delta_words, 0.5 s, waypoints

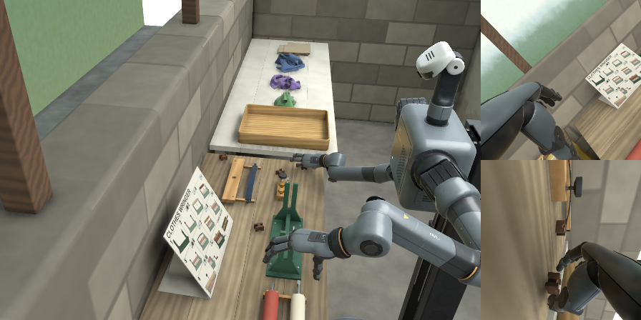R 352 1199 1867, -9 62 78, -99 -16 2, 64, tips 17 17 123, 26 77 125, 6 117 123, -18 107 121. L 143 752 746, -26 96 11, 88 29 -38, 96, tips 17 13 122, 29 -106 123, 6 -107 125, -18 -107 121. Base. Camera 1225, 1 53 85, 100 -2 0

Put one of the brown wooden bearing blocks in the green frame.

R down 3 close 11t500514500i499492501r500500500 L right 0t500500500i500500500m500500500
